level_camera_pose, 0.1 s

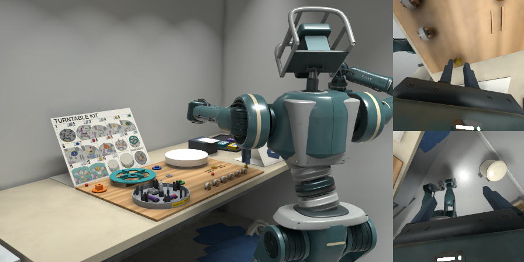R 599 268 1603, 0 100 -1, 97 0 25, 110. L 232 487 1693, 0 100 0, -35 -1 94, 25. Base. Camera 531, 0 20 98, 100 -1 0
R650567651500600499597500525110 L558622673500600500465499594025 B500500500

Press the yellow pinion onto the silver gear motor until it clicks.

L558624673500600500466500594025
